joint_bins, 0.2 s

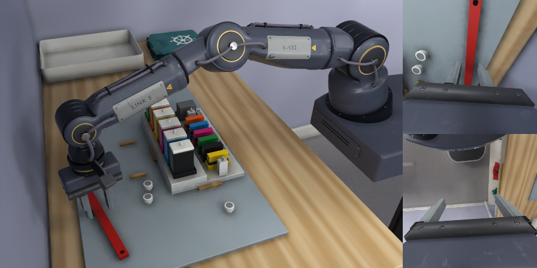R joints -57 19 -6 91 -10 86 53, 308 25 381, 0 0 -100, 0 100 0, 110. L joints 88 61 -27 26 27 76 -87, 17 834 43, 1 0 -100, -22 97 -1, 36. Torso joints 563. Base. Camera -573 817 644, 76 -28 -59, -35 -94 0

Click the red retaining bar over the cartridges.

128 128 128 128 128 128 128 255 126 130 128 134 127 119 127 83 128 128 128 128
